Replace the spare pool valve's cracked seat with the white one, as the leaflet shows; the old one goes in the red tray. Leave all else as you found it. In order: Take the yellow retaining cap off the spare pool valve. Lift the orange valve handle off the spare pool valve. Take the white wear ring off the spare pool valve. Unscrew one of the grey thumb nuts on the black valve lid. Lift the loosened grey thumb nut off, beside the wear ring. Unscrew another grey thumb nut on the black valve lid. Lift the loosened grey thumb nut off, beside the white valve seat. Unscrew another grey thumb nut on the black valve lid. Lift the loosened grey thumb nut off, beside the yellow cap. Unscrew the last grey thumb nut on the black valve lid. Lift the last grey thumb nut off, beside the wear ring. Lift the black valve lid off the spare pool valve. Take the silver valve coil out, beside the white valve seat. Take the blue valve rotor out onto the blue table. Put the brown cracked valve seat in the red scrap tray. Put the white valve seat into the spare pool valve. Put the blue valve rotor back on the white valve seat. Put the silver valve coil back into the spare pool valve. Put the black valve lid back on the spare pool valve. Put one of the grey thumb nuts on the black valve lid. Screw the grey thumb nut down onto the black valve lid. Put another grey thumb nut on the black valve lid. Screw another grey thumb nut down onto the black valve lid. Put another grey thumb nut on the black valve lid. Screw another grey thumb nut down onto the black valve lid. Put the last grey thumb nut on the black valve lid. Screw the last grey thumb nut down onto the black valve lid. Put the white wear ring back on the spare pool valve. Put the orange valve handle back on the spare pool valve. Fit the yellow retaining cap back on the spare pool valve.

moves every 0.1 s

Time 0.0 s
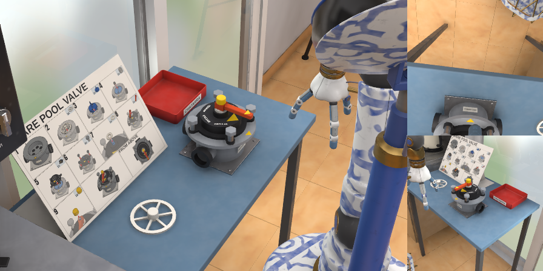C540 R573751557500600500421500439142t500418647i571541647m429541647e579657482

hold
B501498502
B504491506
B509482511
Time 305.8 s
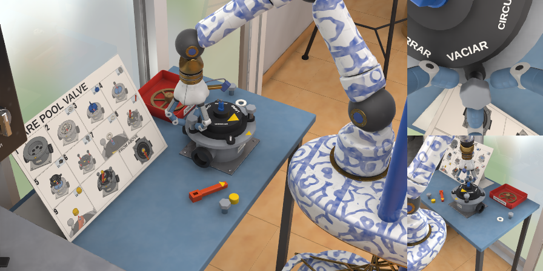C540 R491772580500600500474500403035t500473633i521513633m478513633e563672589

R501501500500442500500t500501500e502509520
R500500500499442499500t500502499
R500500500499446500500t500505499i498498500m502498500
R500501501500465500500t500506499i498496501m504497500
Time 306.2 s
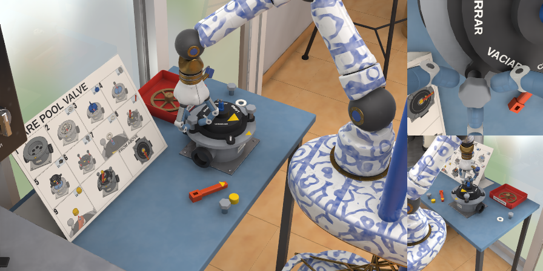C540 R491772580500600500556500417032t500475633i518514631m478513633e563676597

R501502502500486500500i499495501
Rt500499500i504498502m504498500
R500503501500502501500t500498499m504498500
R500503501500509501500m504498500
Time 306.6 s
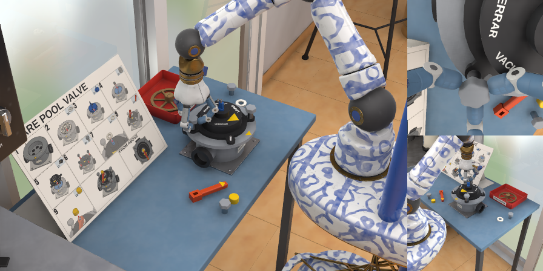C540 R491772580500600500565500424026t500477633i516513631m483510633e564676598

R500503501500516500500t500503499i501497501m502499499
R500503501500520500500t500506498i496495499m506497496
R500502501500521500500t500508496i492494496m509494493
R500502501500520501500t500507496i491494495m509493493
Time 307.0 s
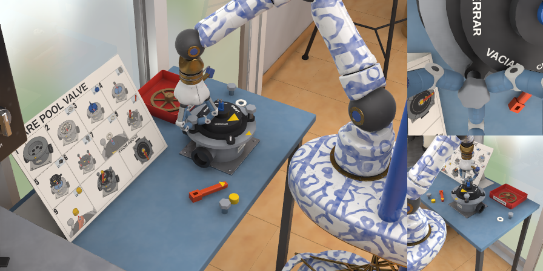C540 R491772580501600500544499410023t500479632i516510631m484510632e563675595

R500502501501523501500
R500501501501538500500i491495496
R500501501500552500500
R500501501500558501500
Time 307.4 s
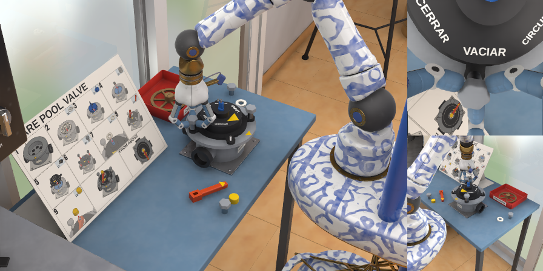C540 R491772580500600500492500400023t500479631i516510630m485510632e563672590

R501501501500560501500e499494485
R501501501500561500500
R501501501500561500500
R501502500500561500500i490494494
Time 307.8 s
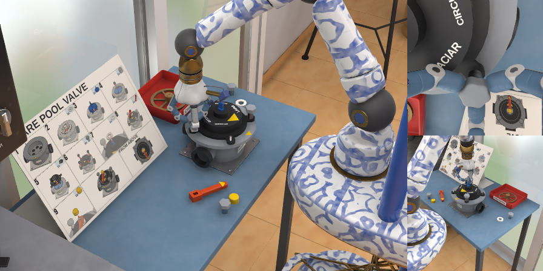C540 R491772580501600500418501443023t500480631i517510631m485511632e562669583

R501502500500561501500
R501502500500561501500
R501502500500561502500
R501501500501560502500
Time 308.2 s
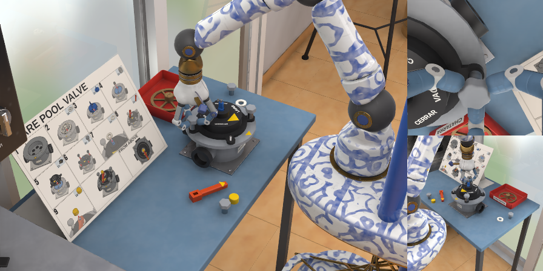C540 R491772580501600500404501528023t500480631i516510630m484510632e561668577

R501501500501561501500
R501501499500560501500
R501500499500561501500
R501500499500560500500e498499491
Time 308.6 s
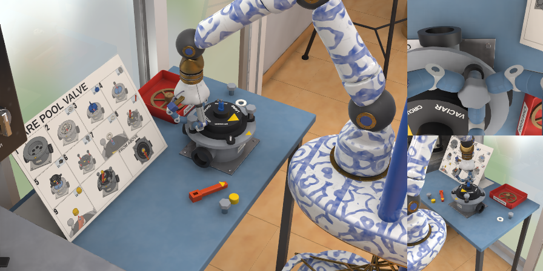C540 R491772580500600500462500592023t500480631i516510631m485511632e560667571

R500501499500560500500
R500502499500561501500t500506497i489496493m506491495
R499502499500561501500m504491497
R499502499500561501500
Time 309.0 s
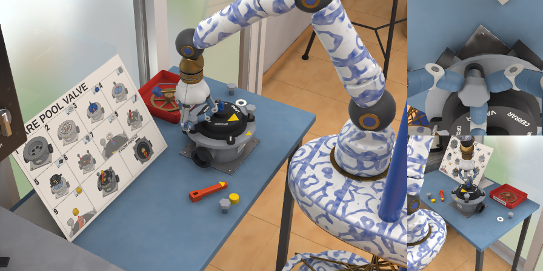C540 R492772580501600500548499588023t500479632i517510631m487512630e559667567

R499502499501560501500
R499501499501561502500
R499500499500557502500
R499500499500536501500
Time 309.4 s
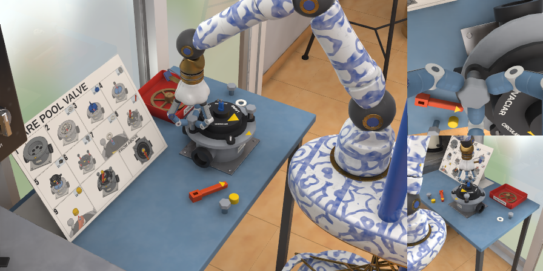C540 R492772580500600500598500521023t500479631i515511630m484510631e558666562

hold
R499501500500503500500
hold
R500500500500500500500
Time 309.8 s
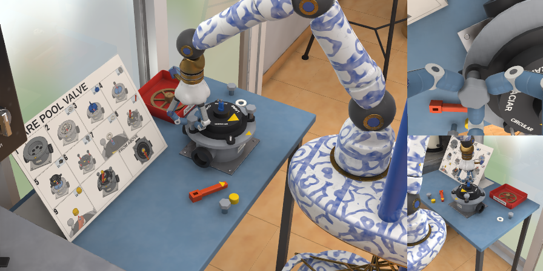C540 R492773580500600499600500510023t500479631i515511630m484510631e558666561

hold
hold
hold
R500500500500500500500
hold
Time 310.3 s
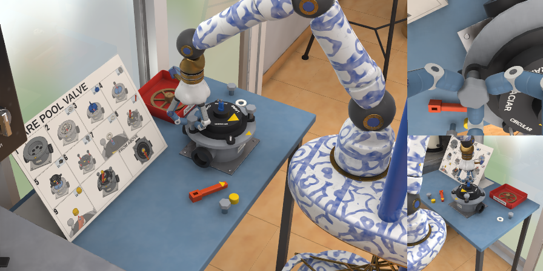C540 R492772580500600499599500511023t500479631i515511630m484510631e558666562

hold
Ri491494493m508495496
Rm507495497
R499500500t500503499i495497497m504497499
R498500500t500499500i499500500m500499500
R498500499i501501500m499500500
R498500499501500500500t500498500i501501500m499500500
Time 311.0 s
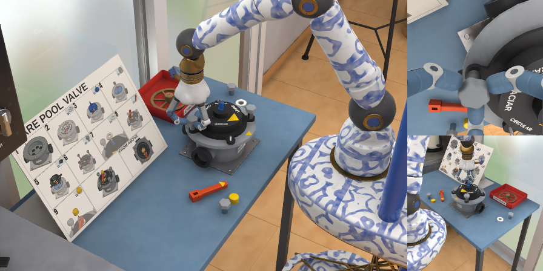C540 R492772580500600499599500511025t500478632i516512631m483511632e558667562

R499500500501485500500t500498500i502501500m498500500
R499500500500461500500t500497500m498501500
R500500500499447500500t500498500i502500499m498501499
R500500500500442500500t500499500
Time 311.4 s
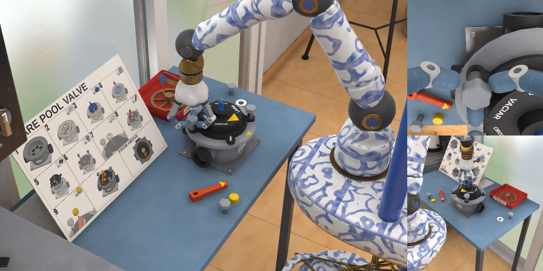C540 R491773580500600500582500557030t500475632i518513631m481511632e558667564

R500500500500442500500
R500500500499441500500i501500501m498501501
R500501502499442500500m498503502
R501502502500442500500m498505503
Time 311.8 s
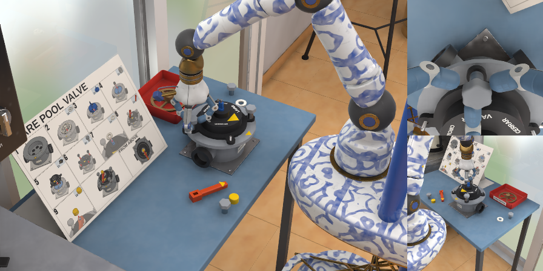C540 R491772580500600500509500600031t500475632i520513631m480509630e559666568

R500502501500441500500m498506503
R500502501499442500500
R500502501499442500500m498505503e503503516
R500501500499442500500m499501501
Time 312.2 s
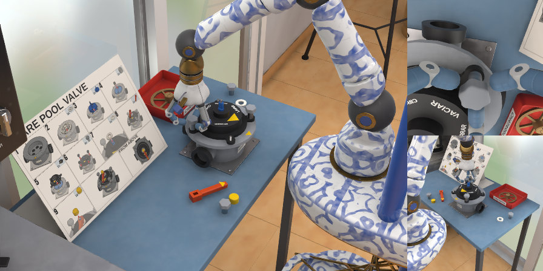C540 R491773580500600500429500570034t500475632i520513631m478514633e560667573

R500500500500441499500t500500501i501500501m500499500
R500500500500442500500
R500500501500441500500i502500501
R501502503499441499500t500499501
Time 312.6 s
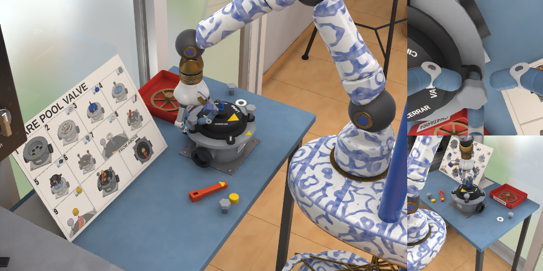C540 R491772579500600500401500489033t500477631i521513632m478514633e561668578

R501504502499441499500t500497502i501500500
R501504501499441500500t500496503e503505518
R501503501499441500500m500499500e503506519
R500503502499441500500t500495504
